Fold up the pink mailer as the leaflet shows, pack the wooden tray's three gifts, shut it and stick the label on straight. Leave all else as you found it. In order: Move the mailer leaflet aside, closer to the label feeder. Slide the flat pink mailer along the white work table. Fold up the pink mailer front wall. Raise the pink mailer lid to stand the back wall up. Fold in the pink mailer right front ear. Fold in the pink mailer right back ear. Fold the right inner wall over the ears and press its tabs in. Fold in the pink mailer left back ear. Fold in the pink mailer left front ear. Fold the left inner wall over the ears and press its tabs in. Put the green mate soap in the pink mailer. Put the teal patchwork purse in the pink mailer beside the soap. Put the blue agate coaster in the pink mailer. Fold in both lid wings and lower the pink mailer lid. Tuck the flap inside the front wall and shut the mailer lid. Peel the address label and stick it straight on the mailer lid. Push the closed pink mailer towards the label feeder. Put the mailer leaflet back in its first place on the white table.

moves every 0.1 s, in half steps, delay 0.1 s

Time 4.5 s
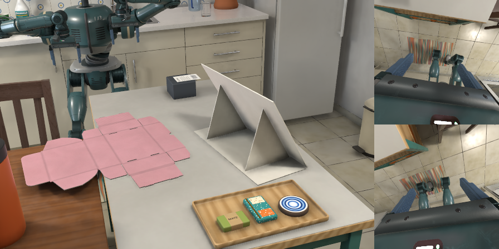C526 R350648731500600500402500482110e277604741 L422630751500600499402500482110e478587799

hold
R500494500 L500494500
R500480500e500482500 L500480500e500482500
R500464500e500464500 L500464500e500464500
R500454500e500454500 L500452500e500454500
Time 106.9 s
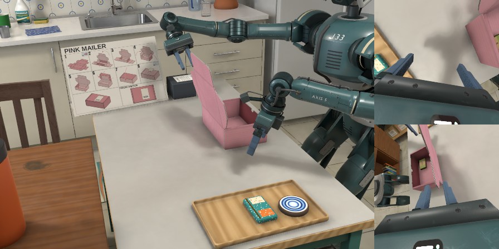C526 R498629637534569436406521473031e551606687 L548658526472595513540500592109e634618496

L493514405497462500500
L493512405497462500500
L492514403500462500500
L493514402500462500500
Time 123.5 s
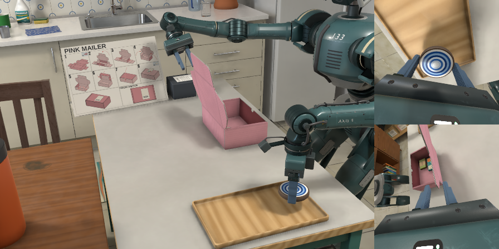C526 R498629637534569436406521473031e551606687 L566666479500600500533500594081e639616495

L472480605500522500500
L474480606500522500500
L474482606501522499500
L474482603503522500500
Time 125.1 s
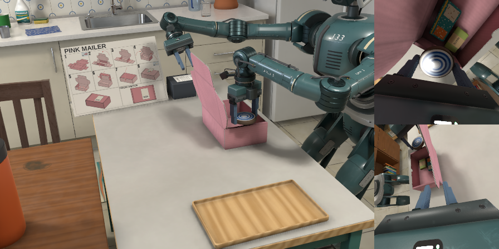C526 R498629637534569436406521473031e551606687 L543654569501600500584500555081e598614521

L470498604500522500500
L468502606500522500500
L470504604501522501500
L468508603501522501500
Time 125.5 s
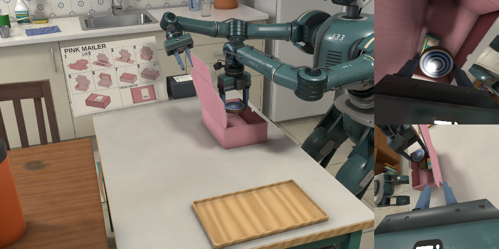C526 R498629637534569436406521473031e551606687 L536653591501600500591500541081e587612538

L469518594501520501500
L479550564500512500500
L490582528
L498590504501502501500
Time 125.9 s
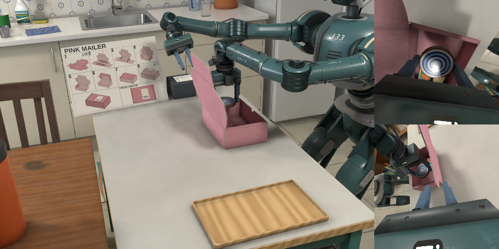C526 R498629637534569436406521473031e551606687 L530659610501600500596500529081e582614557

L501580499e506536495
L501562499
L499546499500498500510
L500526500500498500508
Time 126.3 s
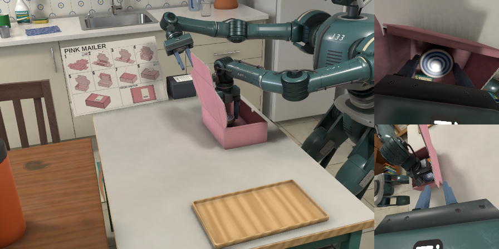C526 R498629637534569436406521473031e551606687 L530676611500600500596500528081e583622557

L500508500500500500500
hold
hold
hold
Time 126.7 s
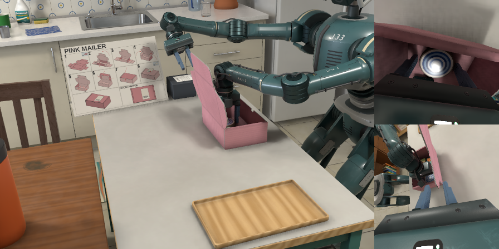C526 R498629637534569436406521473031e551606687 L530679611500600500596500528089e583624558

L500454500
L500408500
L500388500
L502394493500500500495e495442494
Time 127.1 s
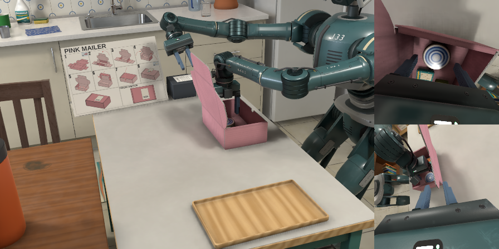C526 R498629637534569436406521473031e551606687 L530667611500600500596500528089e582619557

L510408472506500500500
L520424445513498499489
L527436425518498500500
L528440420521498500491
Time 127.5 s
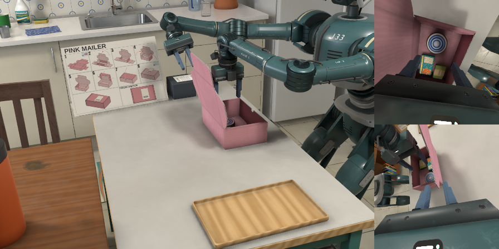C526 R498629637534569436406521473031e551606687 L533648603499600506596499529076e583610549

L525438417523498501500
L521438418523498501489
L513436419521498500500e541488432
L508434418523498499485e538484443
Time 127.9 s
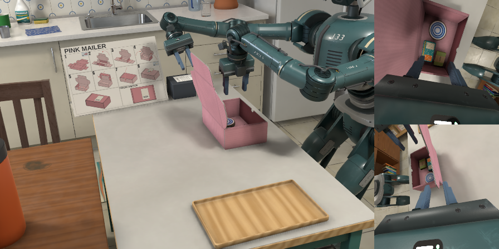C526 R498629637534569436406521473031e551606687 L538635585498597523595495530057e591610530

L499432418527498500500
L491436417528498502482
L478446415530496500500
L468462416533496501500
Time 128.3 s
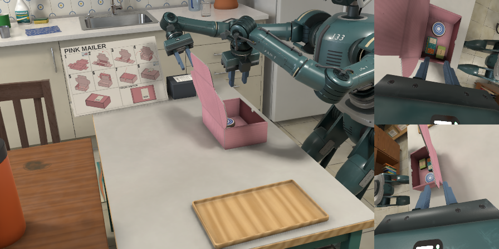C526 R498629637534569436406521473031e551606687 L538620567497591542595490529031e599607519

L458494420535496501500
L452524425537496502500
L458546441530496503500
L467554457523498501500
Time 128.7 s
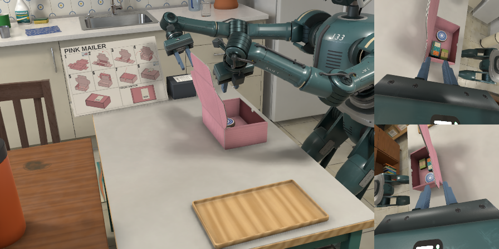C526 R498629637534569436406521473031e551606687 L529620551494577564594483528030e600609518

L478550472514498501500
L484538482508498501500
L491522490506498500500
hold
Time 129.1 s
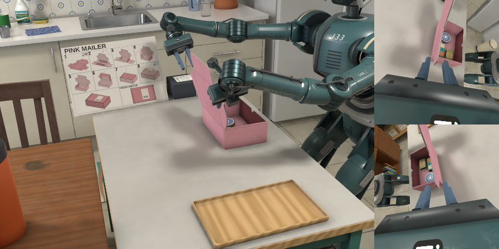C526 R498629637534569436406521473031e551606687 L525630545493570572594481528030e599613520

hold
hold
hold
hold
R509518486500502503497 L502506511
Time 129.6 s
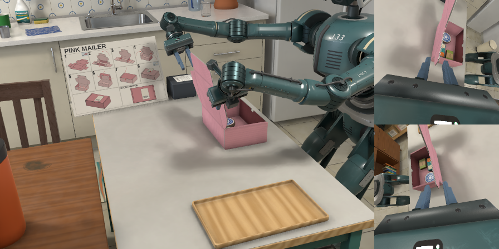C526 R498629637534569436406521473031e551606687 L524630545493569572594480528030e599614520

R519534473500502503492 L504514523500502500493
R520538471 L501524528
R516530473499502501489 L498526528500500500494
R511524479 L499522523e504512496
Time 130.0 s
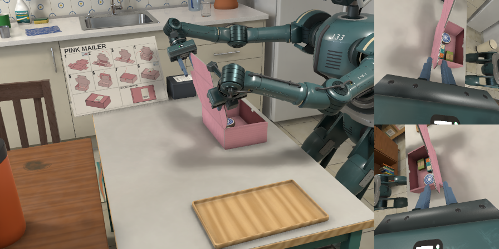C526 R501635632532570436405520474031e551613692 L525634549494569572594480527020e599617519

R508518485500500500500e502508506 L500516518
R503508492 L499508508
hold
hold
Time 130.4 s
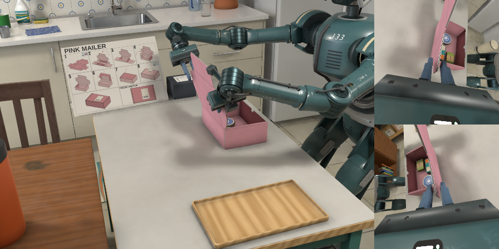C526 R502638629531570435405519475020e552616693 L524637552494569572594481527020e600619519

R500500500500500500480 L500500500500500500480
R500500500
hold
hold
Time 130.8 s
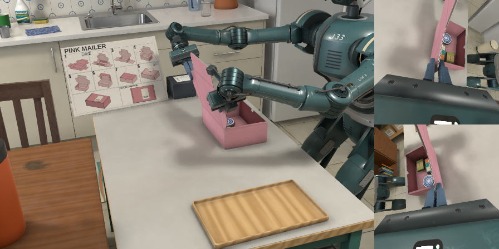C526 R502638629531570435405519475003e552616693 L524637552494569572594481527006e600619519

hold
hold
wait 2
R507500502500512506500 L510498502495488507500
R517500504501522513500 L519496507491472511500
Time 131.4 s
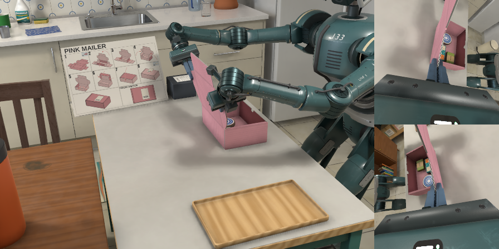C526 R503638629531570435405519475002e552616693 L524637552492570571594481528002e600619519

R524500506500530516500 L526496509492466512500
R524502506501534513500 L524498509494466511500
R522504504499536511500 L522498510494466511500
R522504504499536511500 L521500511494464511500
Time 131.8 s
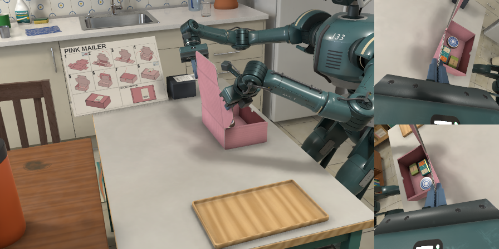C526 R507637630508572431400508497002e557621709 L530636554470572562585492551002e613624508

R522506504499536511500 L521500511495464510500
R521508503498536510500 L519500513497466508500
R518508500500538506500 L516500512498464507500
R516508497500540503500 L513502512500462503500
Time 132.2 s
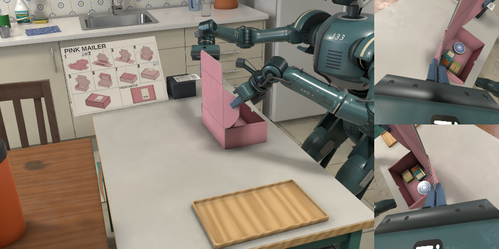C526 R513637631484570431403500523002e564623722 L534636557449571549569500572002e624626502

R513508497500540500500 L511500512500462500500
R512508495501538499500 L509500513500464500500e506492495
R512508492501538499500 L508502515500464500500e494488500
R512510492501538499500e495492497 L506502516500464500500e487498506
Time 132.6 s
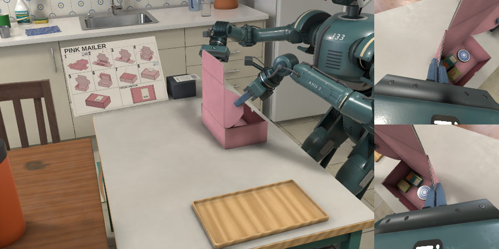C526 R516636629464570438413499549002e567622726 L536636559436570532547501589002e628625500

R512510492501538499500 L506502516500464500500e478502511
R512510492501538499500 L505502517500464500500
R513512491503538500500 L506504516500464500500
R515514490501538501500 L507506517500464500500
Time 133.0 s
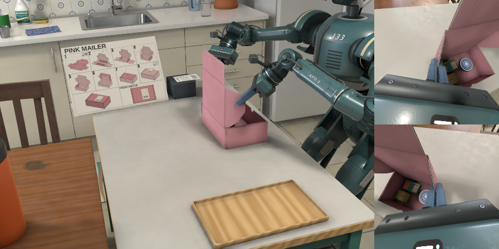C526 R519636628447568449430499571002e566621725 L538636562429569513520502598002e624625502

R515514490501538501500 L507506517500464500500
R516516491501536501500 L507508520500464500500
R519520491500536500500 L510510520500464500500
R523524493500536500500 L514516522501466501500
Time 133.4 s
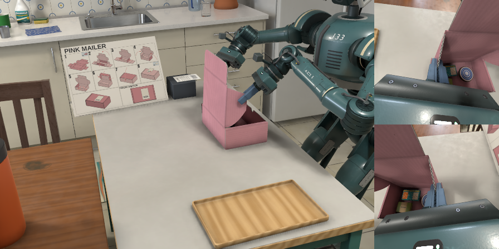C526 R522637625433565464452498588002e562623717 L539637566425565492492502600002e616627507

R529532493499532499500 L519522521503470503500
R533538498497526500500 L523530520502474509500
R533544501497514500500 L523534517499484517500
R528546505500504500500 L523536511496496525500e514526501
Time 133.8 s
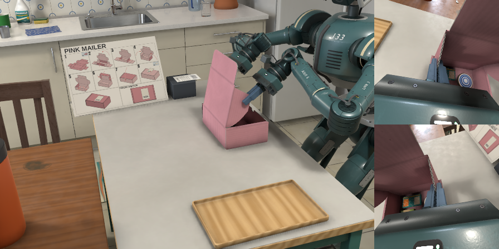C526 R528640625423560477473501596003e558627708 L544640570422557476470500596003e608630515

R525548504501500501500 L521538508493502528500
R521548506503500503500 L518540508493502528500
R517550504501500504500 L515540505493500528500
R514550504502498506500 L512542505494502529500
